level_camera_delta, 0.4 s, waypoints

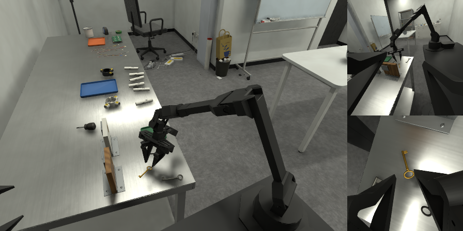R -87 663 546, -24 91 -34, -78 3 63, 34. L -335 424 236, 79 10 61, 53 39 -75, 66. Camera 1504, 0 62 79, 100 -1 0

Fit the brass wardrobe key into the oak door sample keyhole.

R495529502502496499500 L500500500500500500500
